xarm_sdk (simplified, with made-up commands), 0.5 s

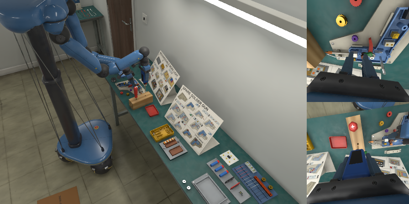R 580 -105 258, 0 0 -100, -40 91 0, 46. L 499 77 67, 32 -2 -95, -13 99 -7, 27. Base. Camera 403 -1487 1289, 13 72 -68, 99 -17 1
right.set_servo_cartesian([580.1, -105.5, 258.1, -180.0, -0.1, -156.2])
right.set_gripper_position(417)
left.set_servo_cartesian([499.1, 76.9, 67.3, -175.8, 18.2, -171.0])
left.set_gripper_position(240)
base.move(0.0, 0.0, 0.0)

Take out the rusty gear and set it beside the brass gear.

right.set_servo_cartesian([579.9, -105.4, 259.3, -179.9, 0.0, -156.2])
right.set_gripper_position(327)
left.set_servo_cartesian([528.0, 103.4, 65.8, -179.7, 40.1, -184.7])
